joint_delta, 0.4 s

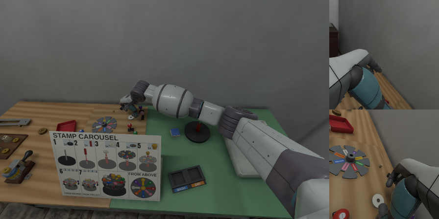R joints 76 22 -69 83 47 -57 19, 802 64 52, 0 0 -100, 79 61 0, 29, tips 24 24 133, 25 92 135, 8 54 93. L joints 29 61 42 127 70 -94 82, 537 505 558, 54 -55 -64, -69 -72 5, 83, tips 21 14 152, 22 -126 154, 8 -54 93. Torso joints 506. Base. Head -13 45. Camera 178 -17 678, 69 -16 -71, -22 -97 0

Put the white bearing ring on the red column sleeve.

R496496498491498506493501t500500500m500501500 L500499501500500500499501t500500500i500496498m500500500 B500500500
